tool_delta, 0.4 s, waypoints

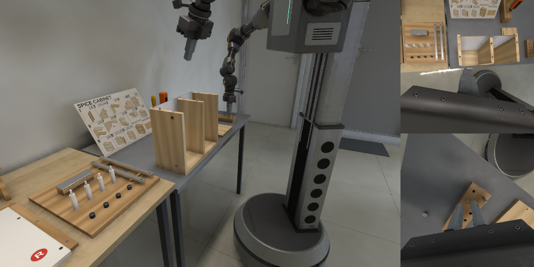R 192 468 1442, 0 100 0, 29 0 -96, 20. L -43 51 774, -31 90 30, 70 0 72, 0. Base. Camera 1279, -1 40 91, 100 3 0

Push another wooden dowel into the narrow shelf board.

R501500526500500501500 L500501500500500500501 B500500500
